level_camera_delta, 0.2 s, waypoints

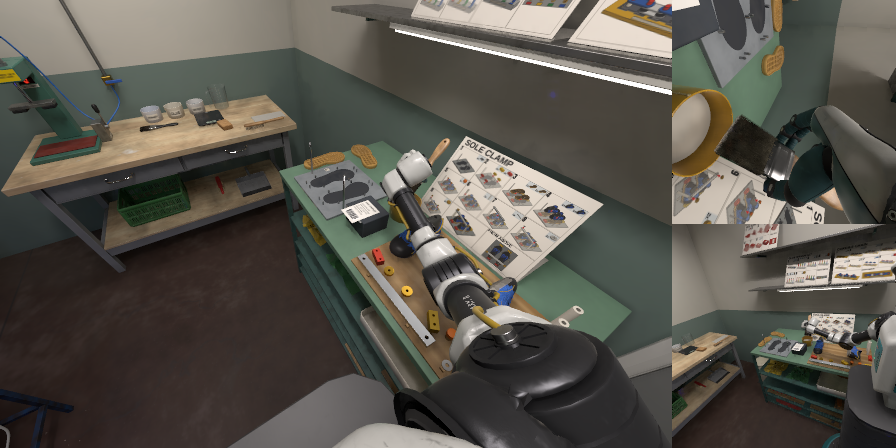R 283 494 726, 68 61 40, -49 -1 87, 45, tips 16 14 125, 25 73 126, 7 74 125, -10 43 56, -22 42 51. Base. Head -30 45. Camera 670, 0 71 70, 100 0 0

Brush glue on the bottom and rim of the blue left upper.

R497531499500499499485t501532493i498485497m499484494r500499500l501500500 B500500500 E501500
